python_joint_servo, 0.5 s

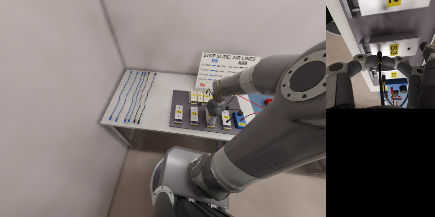R joints 26 7 23 136 -33 46 7, 416 -71 900, 1 -18 -98, 100 -9 2, 5, tips 0 -16 158, 30 94 177, 0 12 161, -30 107 171. Torso joints 691. Base. Head 13 57. Camera 8 172 1547, 53 12 -84, 22 -98 0
arm.servo_j([0.446, 0.119, 0.400, 2.365, -0.569, 0.797, 0.122])
arm.gripper.move(0.005)
arm.move_thumb(0.000, -0.016, 0.158)
arm.move_index(0.030, 0.094, 0.177)
arm.move_middle(0.000, 0.012, 0.161)
arm.move_ring(-0.030, 0.107, 0.171)
torso.move(0.691)
base.move(0.000, 0.000, 0.000)
head.move(0.220, 0.997)

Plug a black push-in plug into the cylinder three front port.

arm.servo_j([0.439, 0.140, 0.396, 2.372, -0.583, 0.773, 0.154])
arm.gripper.move(0.000)
arm.move_thumb(0.000, 0.002, 0.146)
arm.move_index(0.030, 0.095, 0.176)
arm.move_middle(0.000, -0.017, 0.141)
arm.move_ring(-0.030, 0.107, 0.170)
base.move(0.000, 0.000, -0.001)
